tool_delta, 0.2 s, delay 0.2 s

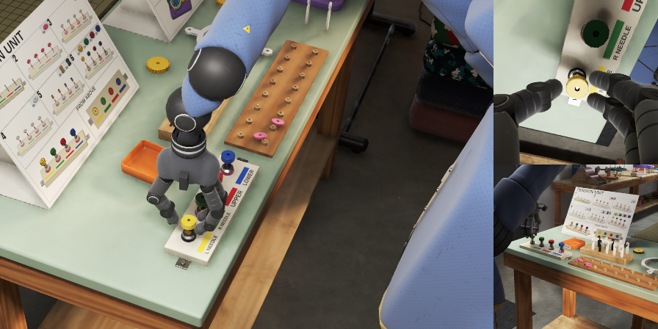R -45 1137 1039, 0 100 0, 99 0 -13, 31, tips 0 -28 176, 15 25 178, -15 26 178. Base. Camera 2071, 4 69 72, 100 -6 0

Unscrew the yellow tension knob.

R501500501500500592499t500501500i500500500m500499500 B500500500
